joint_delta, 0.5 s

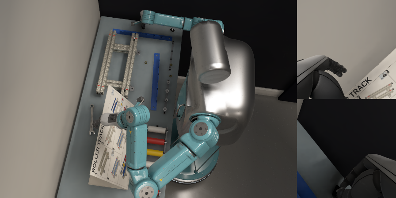R joints 4 41 3 97 5 -89 79, 395 -546 809, 0 0 -100, 20 -98 0, 0, tips 15 37 124, 17 55 125, 6 44 72. L joints 71 49 -32 134 64 -115 59, 419 236 1142, 0 0 -100, -100 0 0, 96, tips 15 12 123, 21 -106 124, 4 -106 125. Torso joints 328. Base. Camera 262 657 2365, 2 -42 -91, -99 -14 4

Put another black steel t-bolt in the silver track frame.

R658464426449452406503500t500504499i500496499m500500494 L500500500499500501499500 B500500500
